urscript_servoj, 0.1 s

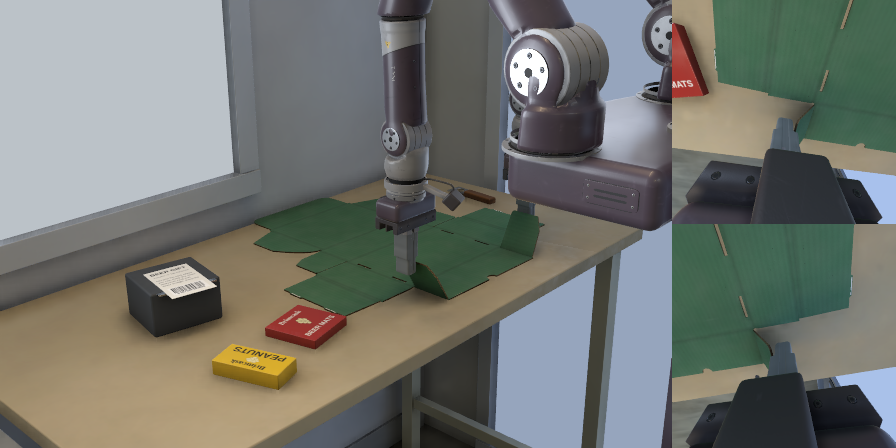R joints -1 34 44 105 4 -4 -2, 332 -186 845, 0 0 -100, -2 -100 0, 0. L joints -6 36 41 105 3 -3 2, 338 161 845, 0 0 -100, -3 -100 0, 0. Torso joints 787. Base. Camera -543 1196 1426, 67 -66 -35, -71 -70 -3
servoj([-0.0161, 0.5942, 0.7691, 1.8380, 0.0771, -0.0648, -0.0369]) # right
rq_move(255) # right
servoj([-0.1020, 0.6262, 0.7230, 1.8359, 0.0453, -0.0455, 0.0295]) # left
rq_move(255) # left
set_torso([0.787])
set_base([0.000, 0.000, 0.0000])

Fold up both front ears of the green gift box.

servoj([-0.1424, 0.5570, 0.7699, 1.8425, 0.0888, -0.0298, 0.0750]) # right
servoj([-0.2228, 0.6017, 0.7060, 1.8441, 0.0645, -0.0106, 0.1291]) # left
rq_move(254) # left
set_base([0.000, 0.000, 0.0001])
